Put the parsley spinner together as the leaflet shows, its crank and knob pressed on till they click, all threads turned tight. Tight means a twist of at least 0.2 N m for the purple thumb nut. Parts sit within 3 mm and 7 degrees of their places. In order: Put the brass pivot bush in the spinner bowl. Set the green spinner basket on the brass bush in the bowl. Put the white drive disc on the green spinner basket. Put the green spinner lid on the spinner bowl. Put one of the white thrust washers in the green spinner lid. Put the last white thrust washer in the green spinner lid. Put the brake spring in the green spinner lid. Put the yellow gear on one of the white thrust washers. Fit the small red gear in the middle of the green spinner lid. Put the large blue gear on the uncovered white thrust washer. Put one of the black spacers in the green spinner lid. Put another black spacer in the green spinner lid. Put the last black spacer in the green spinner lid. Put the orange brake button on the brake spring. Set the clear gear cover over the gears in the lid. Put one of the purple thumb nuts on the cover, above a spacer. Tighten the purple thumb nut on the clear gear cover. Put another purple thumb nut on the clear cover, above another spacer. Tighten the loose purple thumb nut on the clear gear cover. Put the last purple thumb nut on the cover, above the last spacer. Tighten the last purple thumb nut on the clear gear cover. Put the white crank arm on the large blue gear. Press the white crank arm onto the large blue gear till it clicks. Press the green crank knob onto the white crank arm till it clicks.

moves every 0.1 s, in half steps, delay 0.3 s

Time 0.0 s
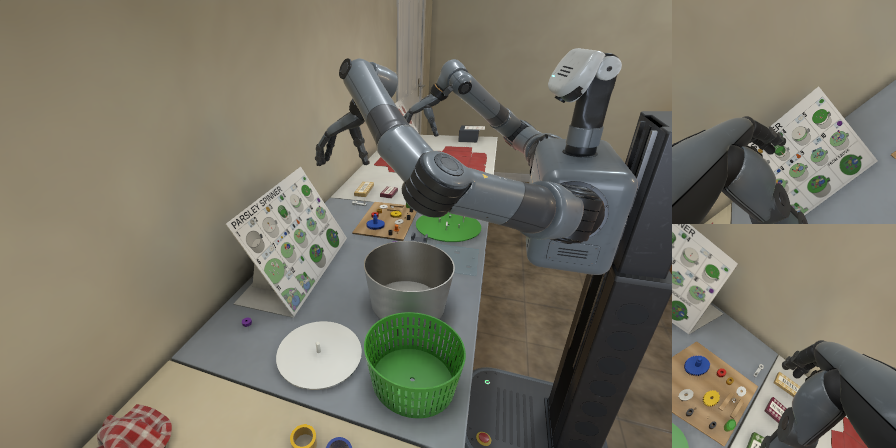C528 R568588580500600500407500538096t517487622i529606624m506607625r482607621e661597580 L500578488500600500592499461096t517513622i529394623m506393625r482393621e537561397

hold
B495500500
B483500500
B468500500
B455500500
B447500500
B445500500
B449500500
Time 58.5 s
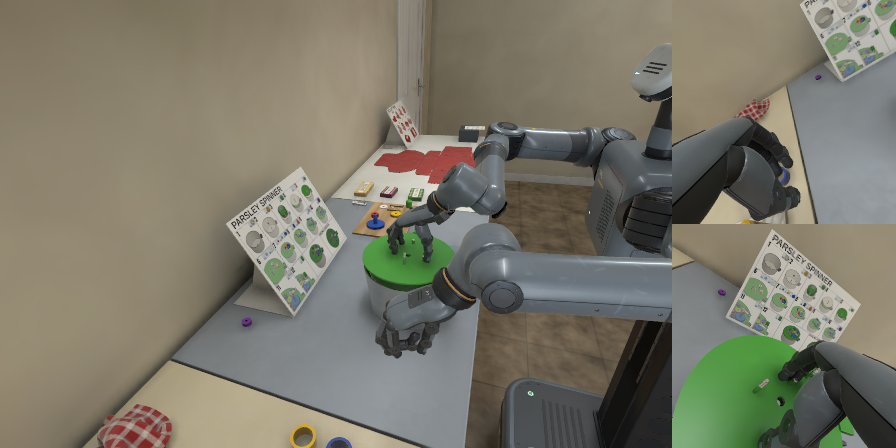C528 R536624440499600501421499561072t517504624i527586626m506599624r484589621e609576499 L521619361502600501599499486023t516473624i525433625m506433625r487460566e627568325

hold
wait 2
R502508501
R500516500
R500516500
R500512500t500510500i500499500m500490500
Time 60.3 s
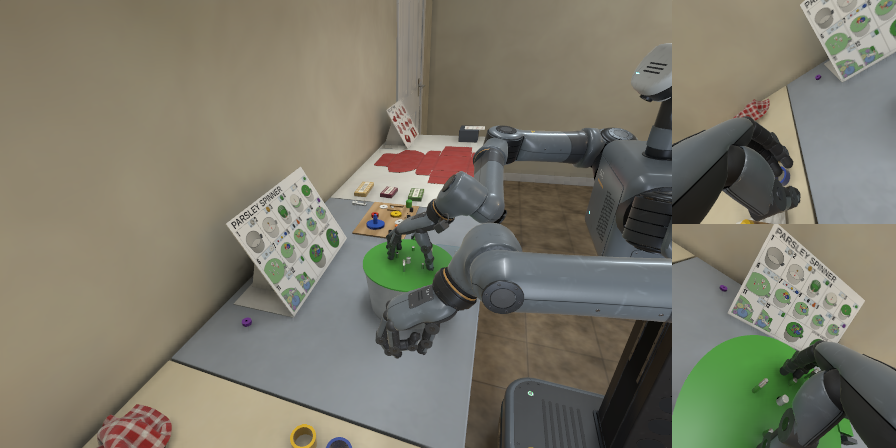C528 R536629440499600501421499561089t517495624i528596626m506606624r483598621e609579499 L522619361502600501599499486023t516473624i525433625m506433625r487460566e627568325

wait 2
R500496500 L500496500
R500484500e500480500 L500484500e500488500
R500468500e500462500 L500468500e500470500
R502456501e500454500 L502456501e500458500
R502448501e500454500 L502446501e500456500
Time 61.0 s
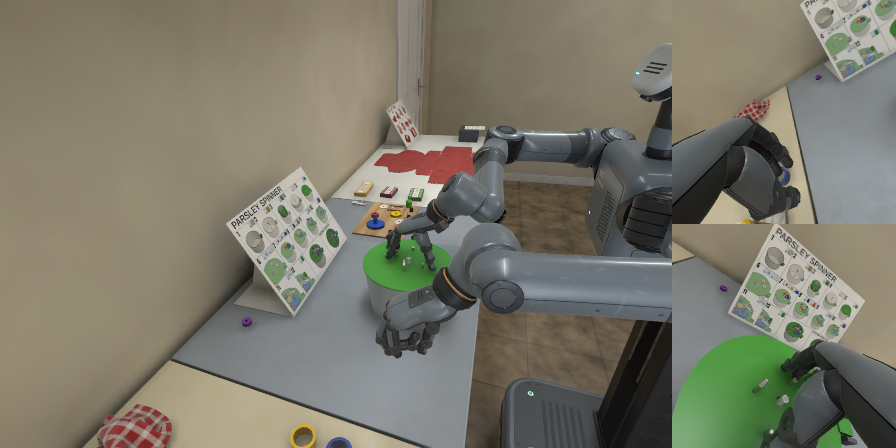C528 R536629440499600501421499561096t517490623i529602625m506604624r482604621e609579499 L522619361502600501599499486023t516473624i525433625m506433625r487460566e627568325

R502448501e500454500 L502448501e500456500
R500452500e500454500 L500452500e500456500
R500456500e500456500 L500456500e500456500
R500458500e500456500 L500458500e500456500
R502458501e499456502 L499458502e500454500
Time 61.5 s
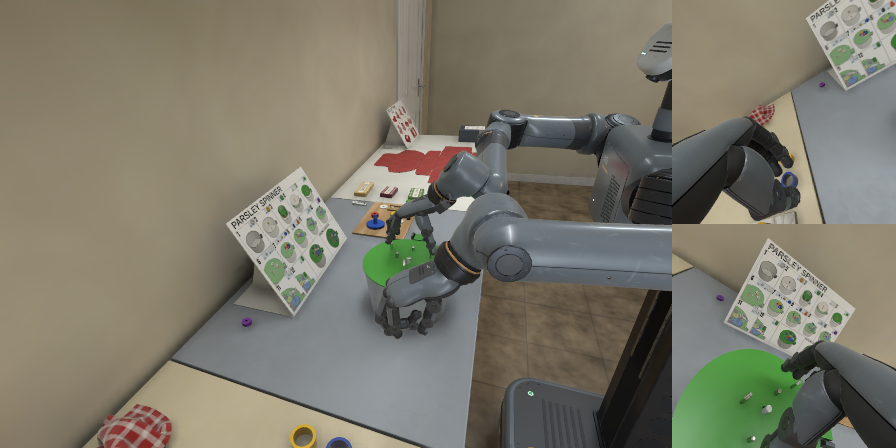C528 R536617440499600501421499561096t517490623i529602625m506604624r482604621e609567499 L522607361501600501599499486023t516473624i525433625m506433625r487460566e627558325

R501462503e499458502 L499462502e500454500
R499476502e499468502 L502474501e500464500
R500492500
hold
hold
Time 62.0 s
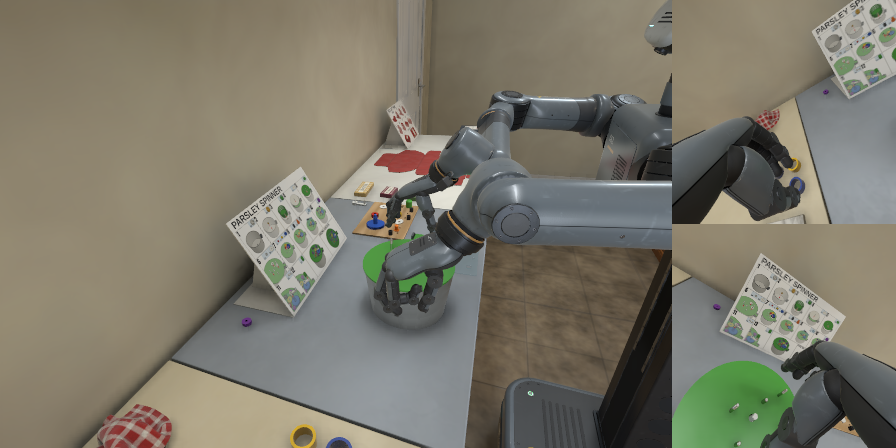C528 R536605440499600501421499561096t517490623i529602625m506604624r482604621e609555499 L521595361501600501599499486023t516473624i525433625m506433625r487460566e627546325

hold
hold
B501500502
B505500513
B512500531
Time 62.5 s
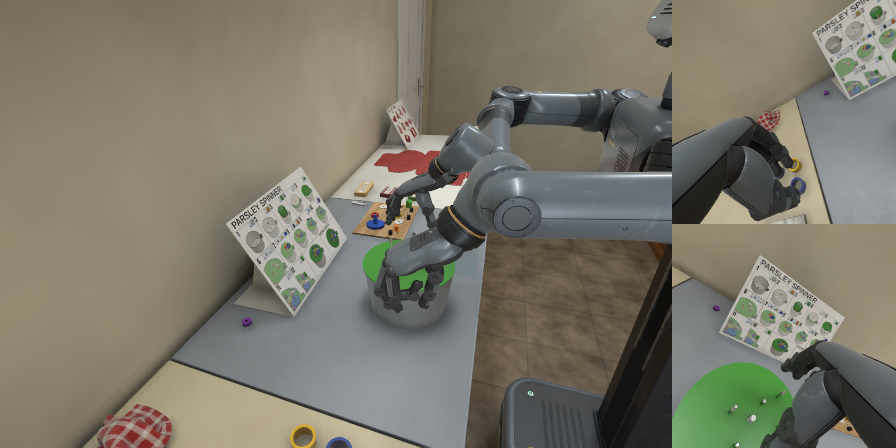C528 R536604440499600501421499561096t517490623i529602625m506604624r482604621e609553499 L522594361502600501599499486023t516473624i525433625m506433625r487460566e627544325

R497500497 L497502497 B518501549
B522501559
B524501561
R501500498 B522501556
B517501545
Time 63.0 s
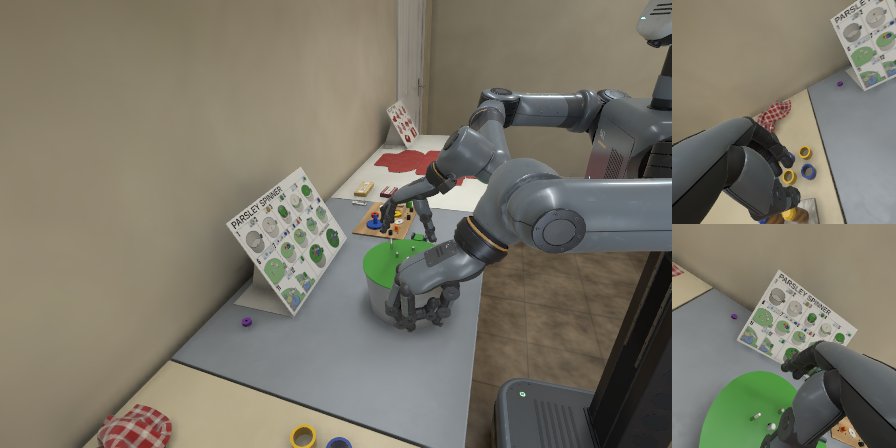C528 R531604427499600500415499553096t517490623i529602625m506604624r482604621e600553495 L525594347501600501600499496023t516473624i525433625m506433625r487460566e631544322

B511500528
hold
R502498505 L502496505
hold
hold
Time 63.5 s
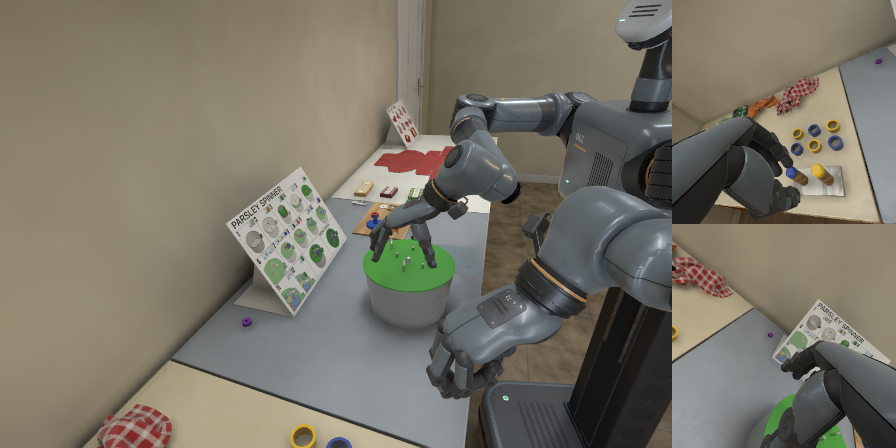C528 R525604404499600501408499538096t517490623i529602625m506604624r482604621e581553482 L532594325501600502599499513023t516473624i525433625m506433625r487460566e644544318

hold
hold
hold
hold
hold
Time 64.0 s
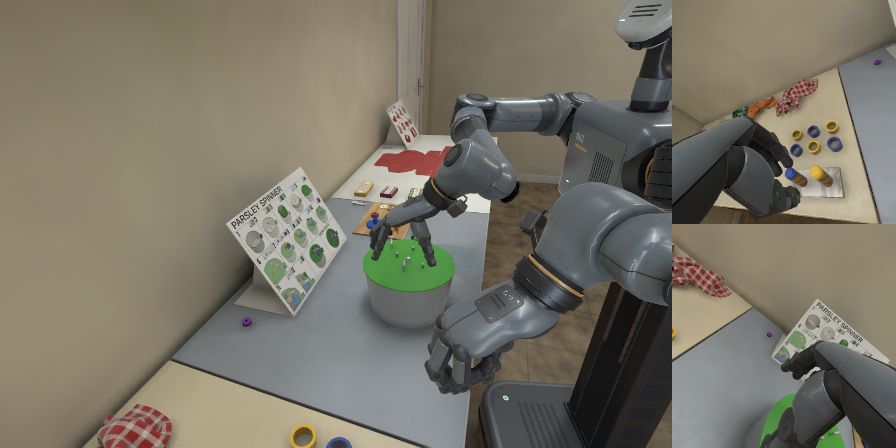C528 R525604406499600500408499539096t517490623i529602625m506604624r482604621e581553482 L532594326501600501599499512023t516473624i525433625m506433625r487460566e643544318

hold
hold
Rt500499500i500502500m500490500r500497500
Ri500502499m500467493r502477498
Rt500498499i500503499m500448471r505445479
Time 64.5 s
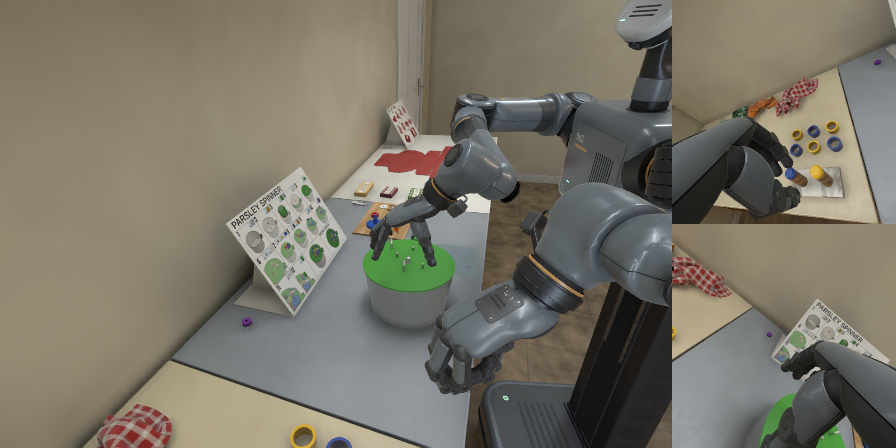C528 R526604406499600500408499539096t517490623i529602625m506604624r482604621e581553482 L532594326501600501599499512023t516473624i525433625m506433625r487460566e643544318

Rt500498499m500454457r504443454
Rm500476464r502466450
hold
Rm500498493r500500490
Rm500499495r500500497
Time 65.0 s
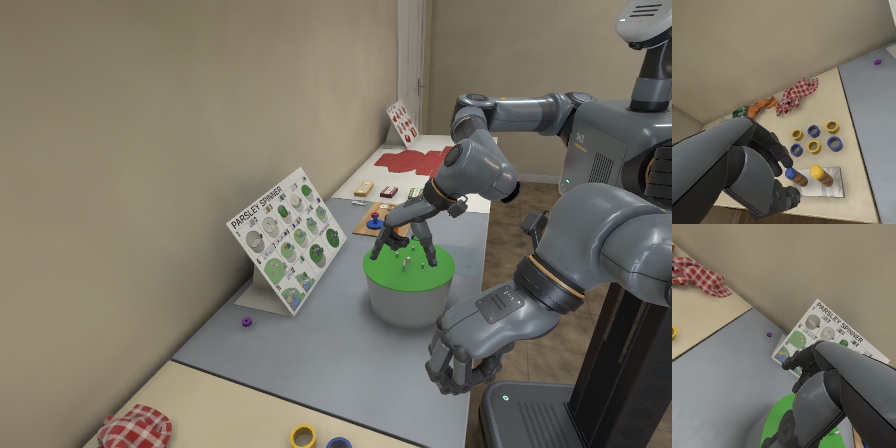C528 R526604406499600500408499539073t517488622i529606624m506551597r487549599e581553482 L532594326501600501599499512023t516473624i525433625m506433625r487460566e643544318

hold
Rm500500498
hold
hold
hold
hold
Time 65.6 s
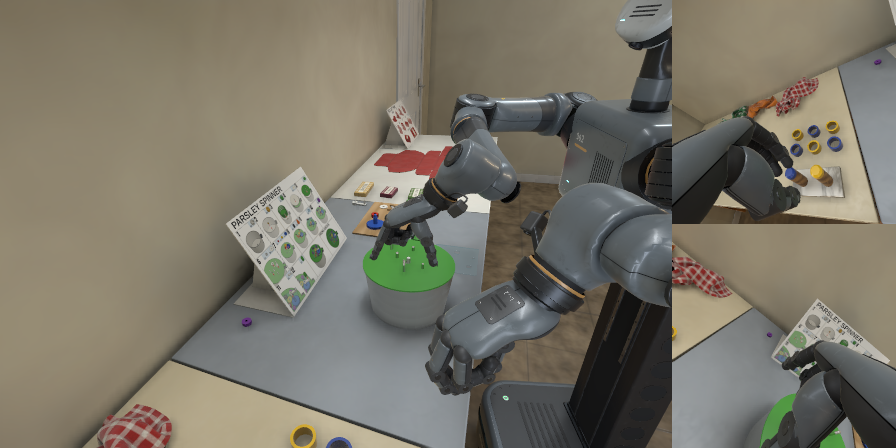C528 R526604406499600500408499539071t517487622i529606624m506543575r487540567e581553482 L532594326501600501599499512023t516473624i525433625m506433625r487460566e643544318

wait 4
R501480507500502500500t500509502i500498501
R502466521500504500500t500515502i499493501
R504482552500512500500t500516498i499489501
R506510581500518500500t500513493i499488500
R507526599500522500500t500512486i499488494e495506576
R506532605500524500500t500511487i499488488
R506534605501526498500t500504493i499488485
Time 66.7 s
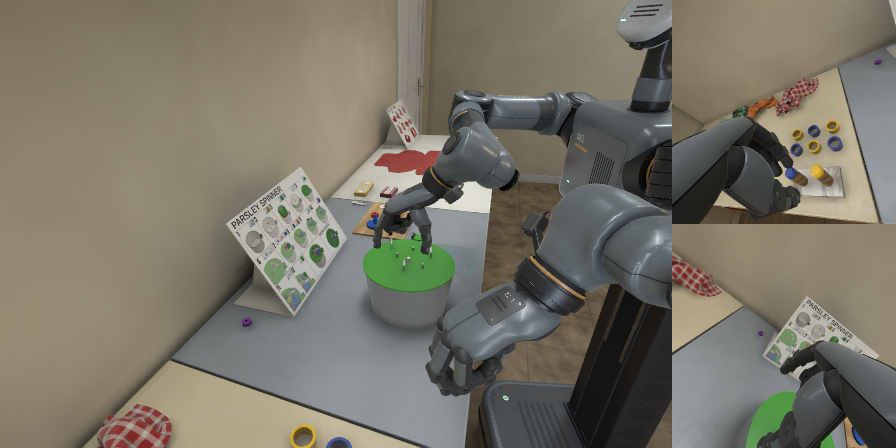C528 R526600413499600500410499544049t517504622i528596625m506544575r487540567e580552487 L532594326501600501599499512023t516473624i525433625m506433625r487460566e643544318

R507534604501526498500t500503497i499491490
R508534602501524498500t500502499i500496496e514506574
R508534602500524500500t500501499i500501500e520482570
R509532604500524500500t501506499i500496499m500500498r500500498e522488569
R509530604503524499500t500501500i500499500m500501500r500500499e524500565
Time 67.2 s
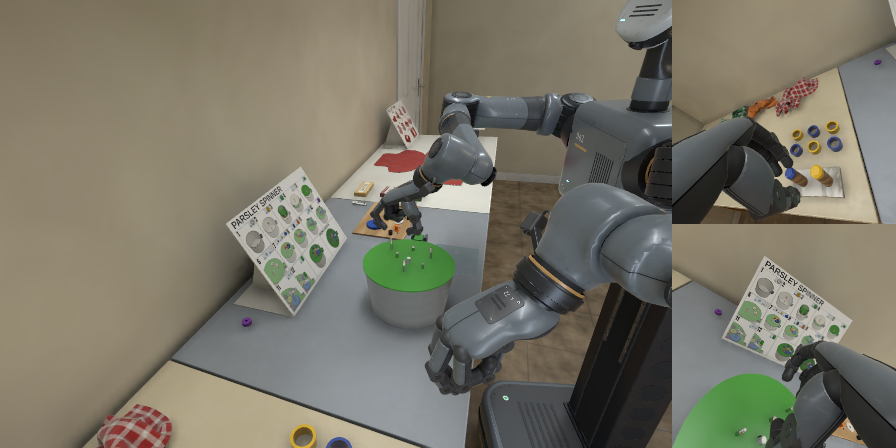C528 R528609441499600500423500563028t517515608i527576609m506544575r487540567e580556509 L532594326501600501599499512023t516473624i525433625m506433625r487460566e643544318

R507534604503524499500m500500501r500500501e527510564
R507534604500524500500i500501500m500500501r500500501e531510564
R508532602500524500500
R507532604501524498500
R507532604501524498500
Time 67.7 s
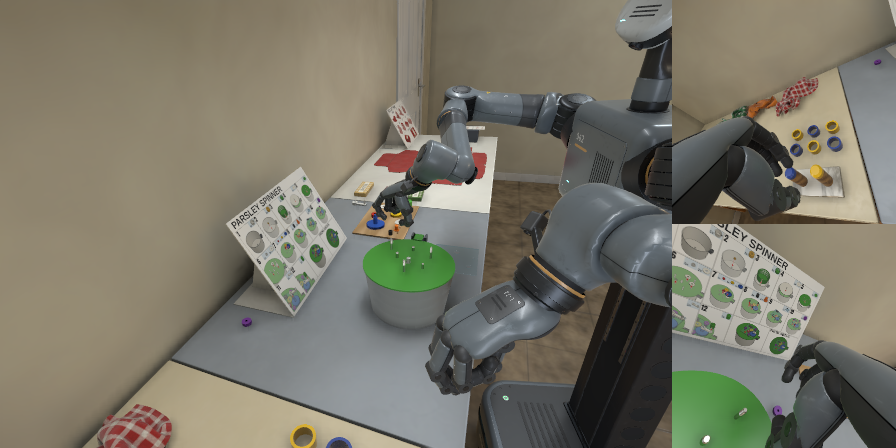C528 R530618469499600500439499579025t517518608i527575609m506544575r487540567e587555528 L532594326501600501599499512023t516473624i525433625m506433625r487460566e643544318

R508534602500524500500e536506547
R508534602500524500500e539502545
R508532602500524500500e539506541
R507532604502524501500e540508539
R507532604502524501500e538504534
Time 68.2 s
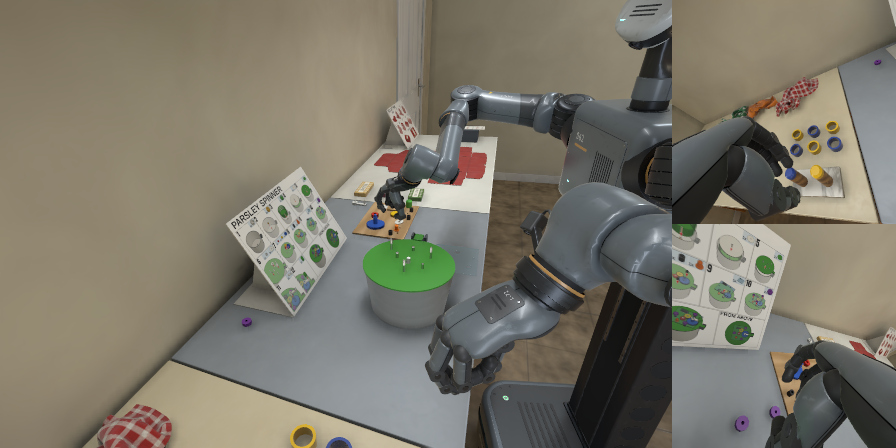C528 R533627498500600500458500591025t517517608i527575609m506544575r487540567e597558543 L532594326501600501599499512023t516473624i525433625m506433625r487460566e643543318

R508532602500524500500
R508532602500524500500
R507532604500524500500
R507532604500524500500
R508532602500524500500
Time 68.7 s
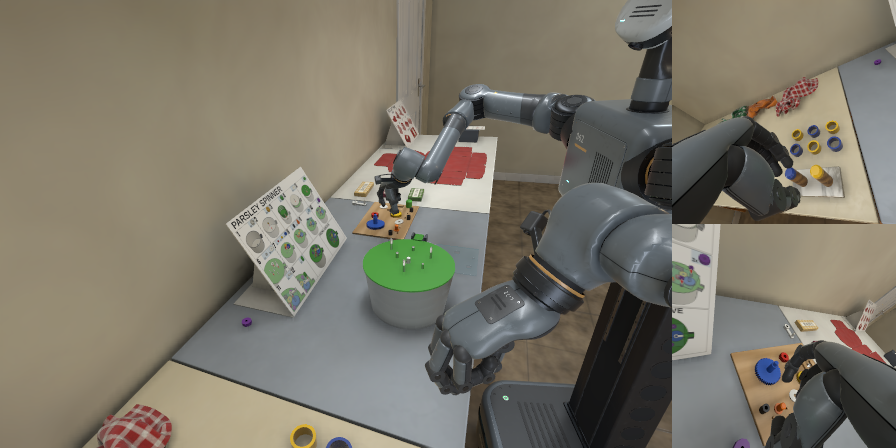C528 R535636526500600500480500598025t517517608i527575609m506544575r487540567e607559553 L532594326501600501599499512023t516473624i525433625m506433625r487460566e643544318

R508532602500524500500
R508532602502524501500
R508532602502524501500
R506532601500524500500
R506530601500524500500e496510498
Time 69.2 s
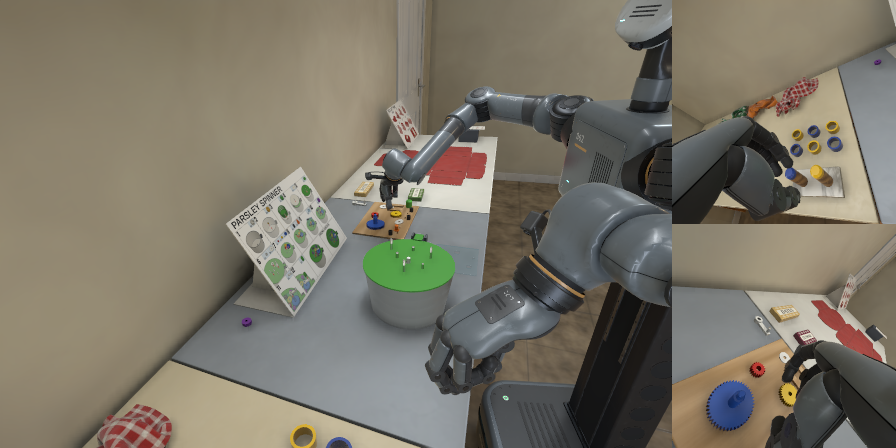C528 R537645554500600500503500600026t517517608i527575609m506544575r487540567e615562558 L532594326501600501599499512023t516473624i525433625m506433625r487460566e643544318

R508528591502522501500e497510497
R507524579502518501500
R505520563500516500500
R501514546500512500500
R501508522
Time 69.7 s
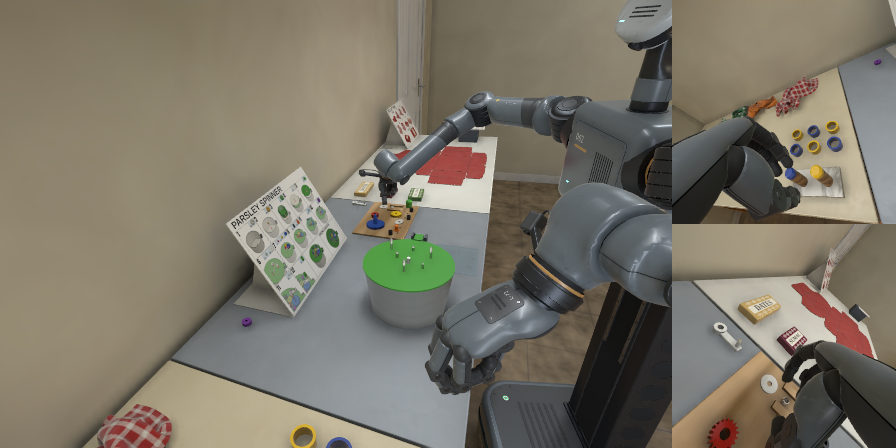C528 R539654581500600500524500597026t517517608i527575609m506544575r487540567e615566559 L532594326501600501599499512023t516473624i525433625m506433625r487460566e643544318

hold
R500498500502500501500
hold
R500502500
R500518500500498500500
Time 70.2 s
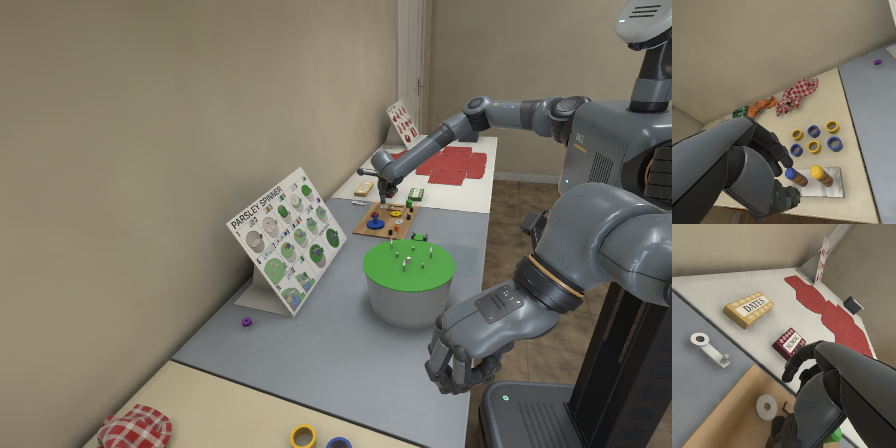C528 R539656589500600500531500595026t517517608i527575609m506544575r487540567e614570558 L532594326501600501599499512023t516473624i525433625m506433625r487460566e643544318

R499532502
R499532502500498500500
R499522502
R500518500
R500516500
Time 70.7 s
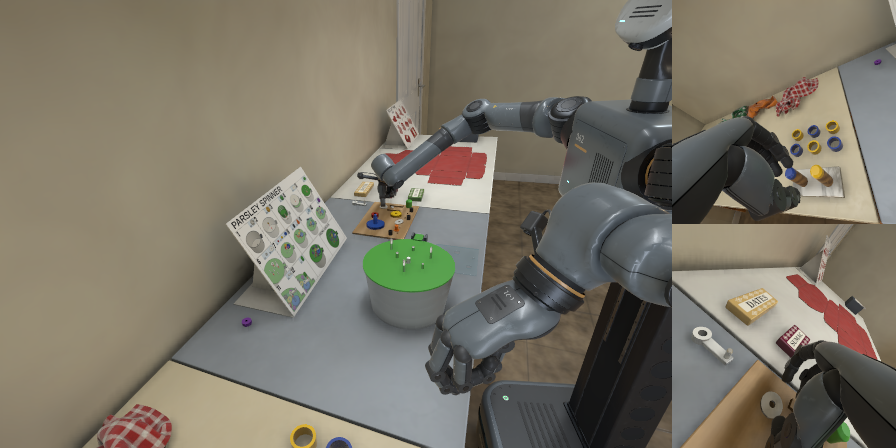C528 R539660589500600500530500595026t517517608i527575609m506544575r487540567e613572557 L532594326501600501599499512023t516473624i525433625m506433625r487460566e643544318

R500510500
hold
hold
Rt500503500i500497500
Rt500505500i499495500
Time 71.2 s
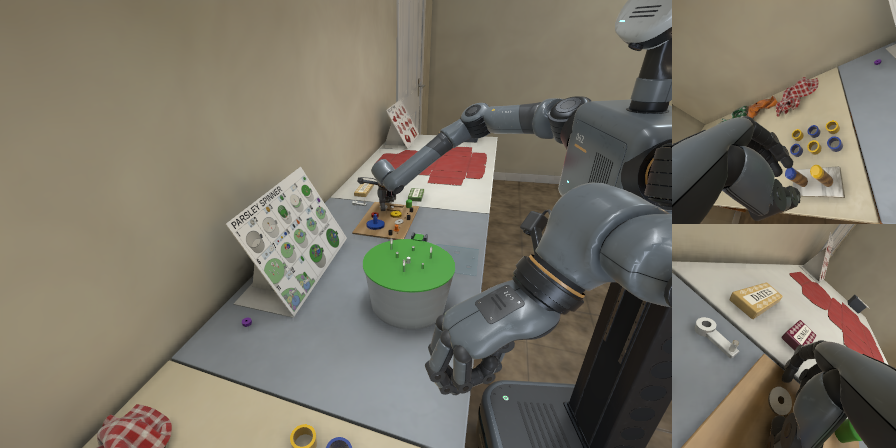C528 R539665589500600500530500595026t517517608i527575609m506544575r487540567e612575556 L532594326501600501599499512023t516473624i525433625m506433625r487460566e643544318

hold
Rt500503500i499495500
Rt500502500i499495500
Rt500502500i499495500
Rt500503500i500495500
Rt500503499i500495500
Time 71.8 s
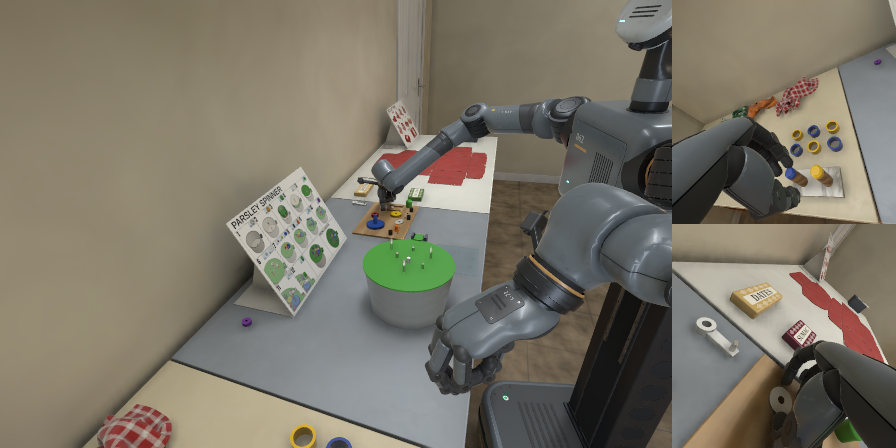C528 R539665589500600501530500595018t517522608i526569609m506544575r487540567e612575556 L532594326501600501599499512023t516473624i525433625m506433625r487460566e643544318

Rt500500499i500499499
Rt501503498i500497498m500500497r500500497
hold
Rt501504499i500495498m500500497r500500497
Rm500500497r500500497
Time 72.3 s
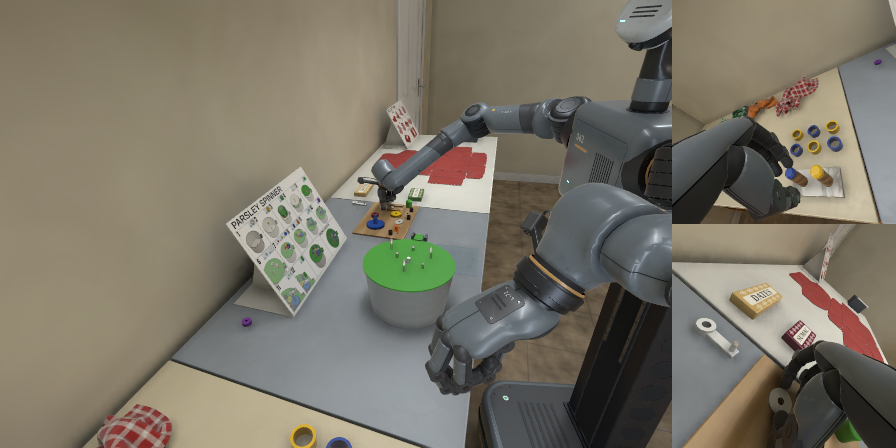C528 R539664589500600501530499595014t517523608i526565610m506544575r487540567e612575556 L532594326501600501599499512023t516473624i525433625m506433625r487460566e643544318

Rm500500497r500500497
Rm500500497r500500497
hold
R499492502m500500497r500501498
R499486502
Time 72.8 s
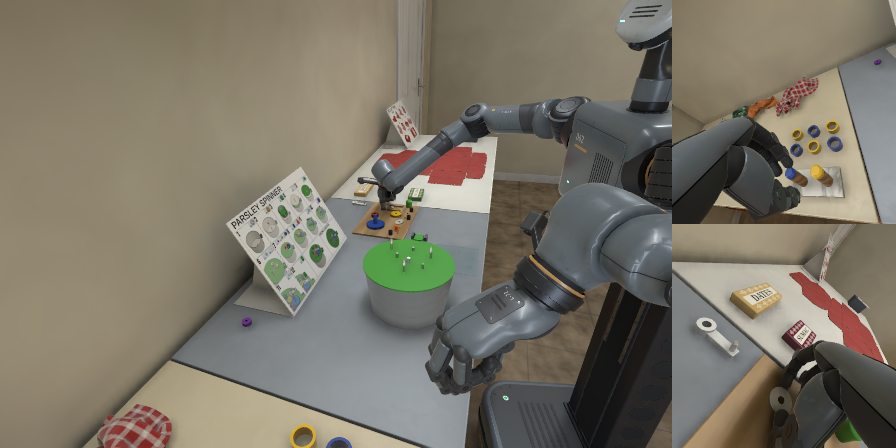C528 R539665589500600501530500595014t517524608i526566609m506544570r487540562e612575556 L532594326501600501599499512023t516473624i525433625m506433625r487460566e643544318

R500482500
R501480498m500501499r500501499
R497474486
R490472467
R481472444500502500500e486482492
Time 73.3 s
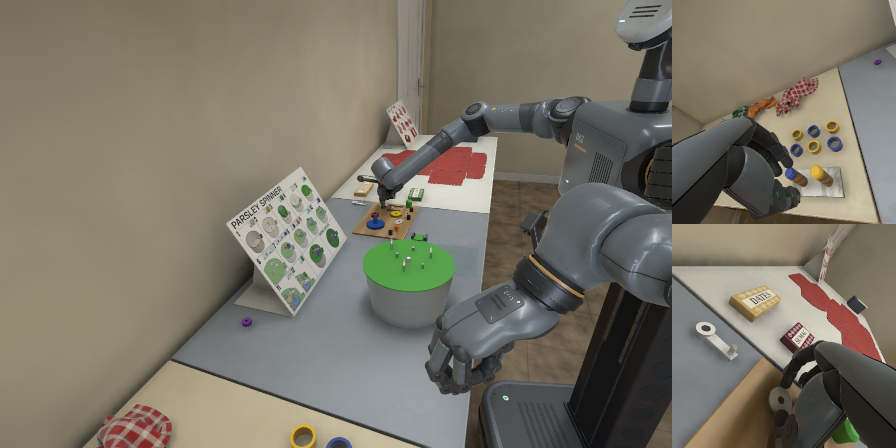C528 R539662589500600500530500595014t517524608i526566609m506544566r487541559e613573557 L532594326501600501599499512023t516473624i525433625m506433625r487460566e643544318

R475472423
R472470409500502500500
R473470403
R475470402500504500500
R478472401e468490473
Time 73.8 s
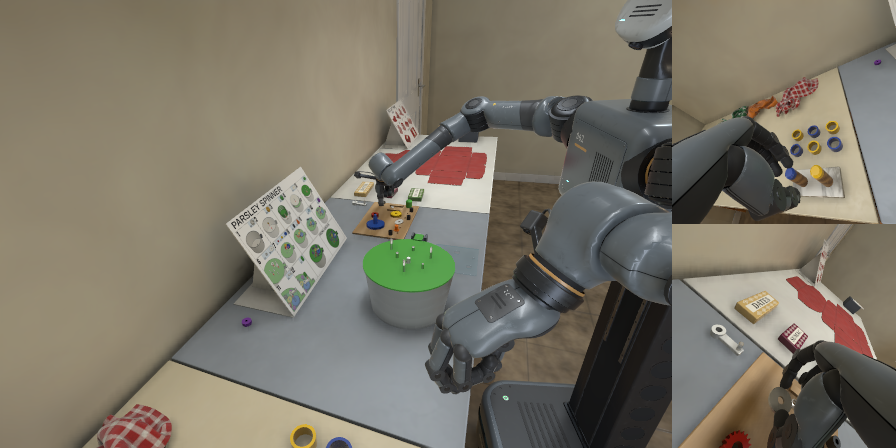C528 R535655578499600501531500595014t517524608i526566609m506545565r487542558e611569556 L532594326501600501599499512023t516473624i525433625m506433625r487460566e643544318

R481472400
R483470399498502499500
R485472400498504499500
R484472401501504498500
R487472400e464494458
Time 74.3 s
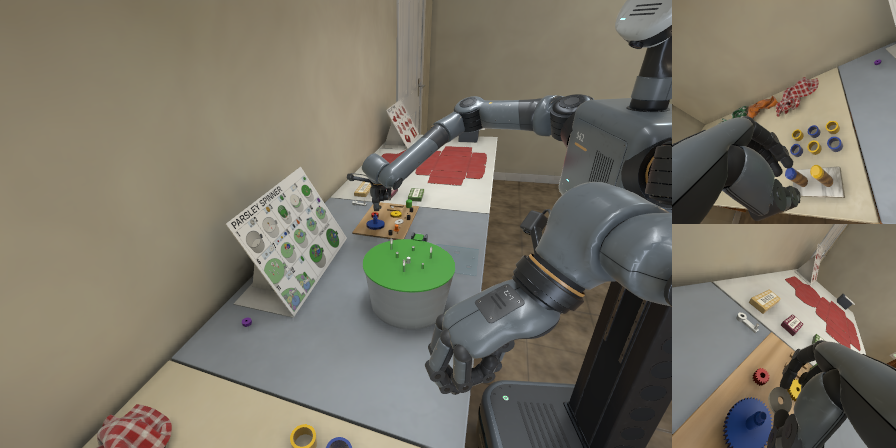C528 R528647551499600501533500595014t517524608i526566609m506545565r487542558e603568549 L532594326501600501599499512023t516473624i525433625m506433625r487460566e643543318

R489472401500502500500e463490455
R492470398e463482451
R495470397500504500500e461466444 Le500500500
R498472399e463452436 Le500504500
R500472400e467446431
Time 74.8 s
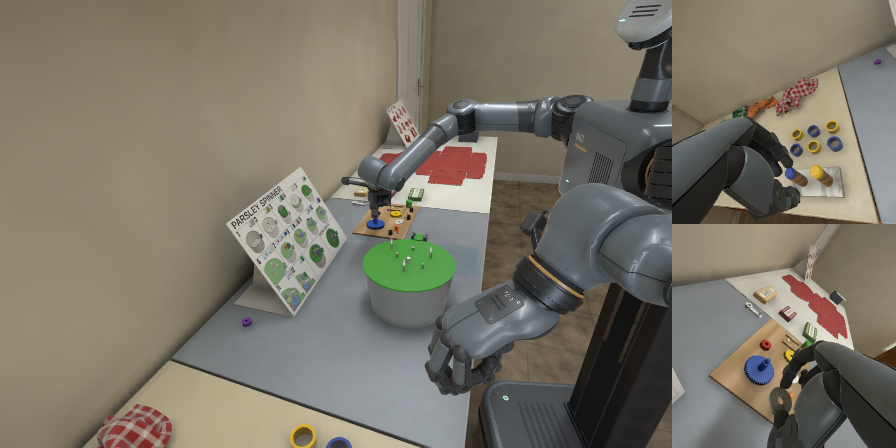C528 R525640526499600501535499594014t517524608i526566609m506545565r487542558e593567539 L532594326501600501599499512023t516473624i525433625m506433625r487460566e643544318

R501468398498502499500e472440424
R505470399498504499500e475446417
R507470400e482446411
R508470401500502500500e488450407
R510468402501504498500e498456405
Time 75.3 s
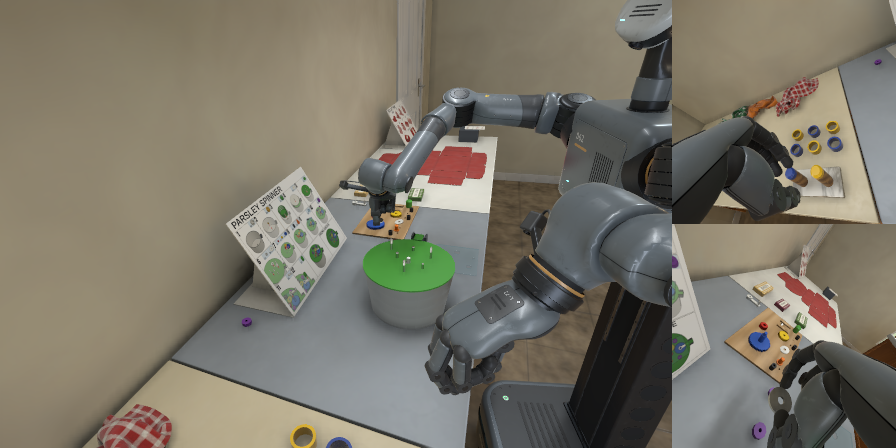C528 R524631496499600501538499593014t517524608i526566609m506545565r487542558e584554521 L532594326501600501599499512023t516473624i525433625m506433625r487460566e643544318

R515468402e504460401
R517468401500502500500e511462400
R518472403e514476408
R517494416500502500500e513500425
R514520434e511516435
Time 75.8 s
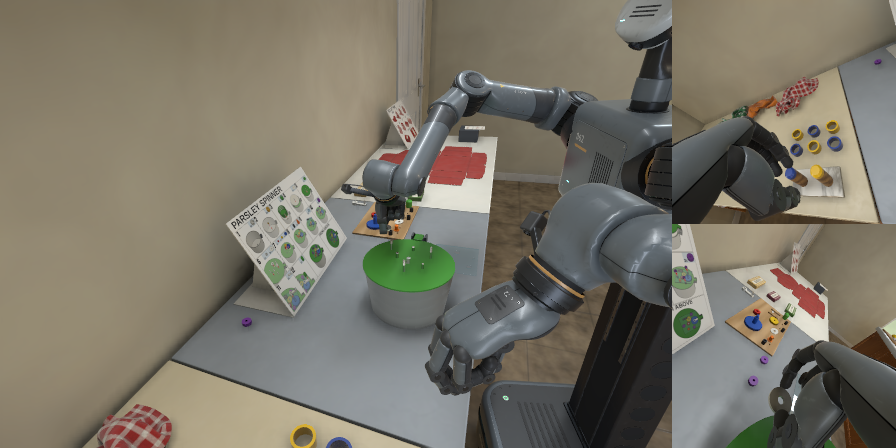C528 R526623469499600502541499591014t517524608i526566609m506545565r487542558e582542495 L532594326501600501599499512023t516473624i525433625m506433625r487460566e643544318

R507536464e506520457
R503538488e499520482
R501524498e500512496
R499508502
hold
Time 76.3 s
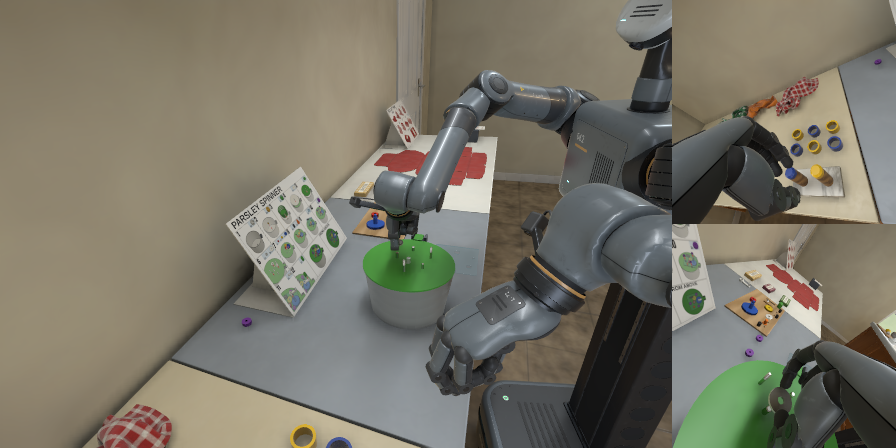C528 R530623449499600502542498591014t517524608i526566609m506545565r487542558e585542475 L532594326501600501599499512023t516473624i525433625m506433625r487460566e643544318

hold
R501506503498502499500
R502512505
R502514505
R501510503497500501500
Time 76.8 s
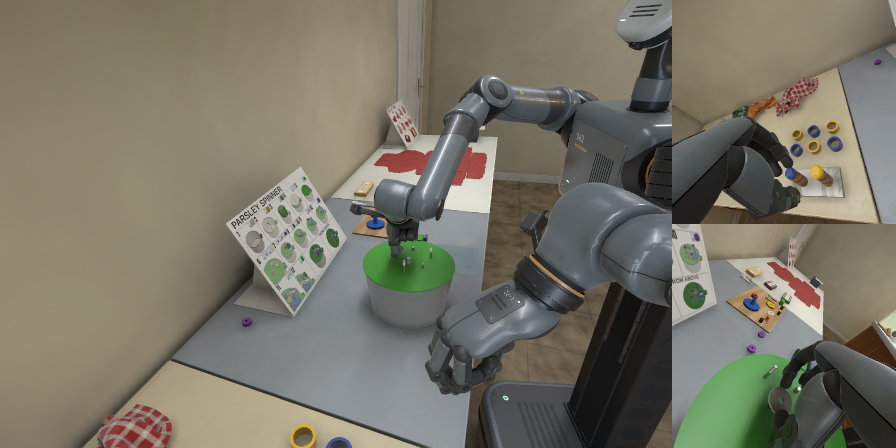C528 R530627448499600502542499591014t517524608i526566609m506545565r487542558e584543475 L532594326501600501599499512023t516473624i525433625m506433625r487460566e643544318

R500508500
R500508500500500500500
hold
hold
hold
